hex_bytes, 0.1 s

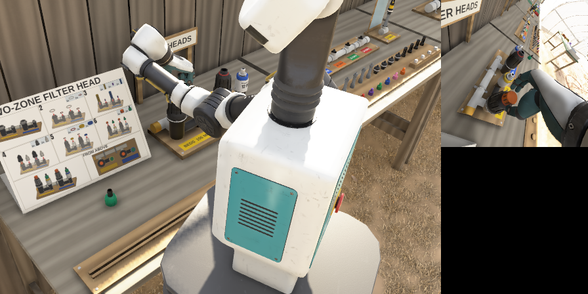R -87 773 1191, 0 100 0, 78 0 62, 39, tips 14 19 125, 24 73 125, 6 74 125, -10 41 60, -22 40 53. Base. Camera 987, 4 65 76, 100 -6 0

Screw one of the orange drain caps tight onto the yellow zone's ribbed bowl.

80080080080180059398581380C8008008008008008008008008008007FD801821800800800
